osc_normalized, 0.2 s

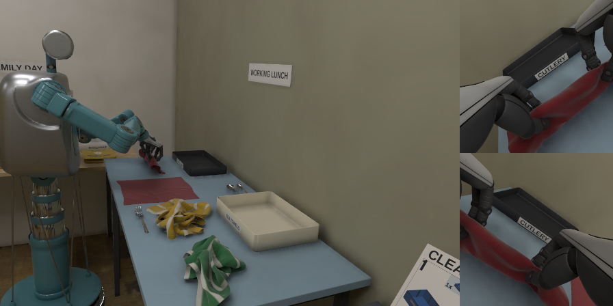R 495 17 60, 0 17 -99, 100 0 0, 2, tips 13 35 125, 20 51 126, 4 54 125. L 491 151 59, 0 -17 -99, -100 0 0, 4, tips 17 -34 124, 22 -55 126, 3 -50 126. Base. Camera 160 -1744 551, 38 89 -24, 92 -38 5

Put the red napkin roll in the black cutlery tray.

[0.007, -0.018, 0.070, 0.000, 0.000, 0.000, 1.00, 0.000, 0.000, 0.000, 0.000, 0.000, 0.000, 0.000, 0.000, 0.000, 0.012, -0.020, 0.073, 0.000, 0.000, 0.000, 1.00, 0.000, 0.000, 0.000, 0.000, 0.000, 0.000, 0.000, 0.000, 0.000, 0.000, 0.000, 0.000]
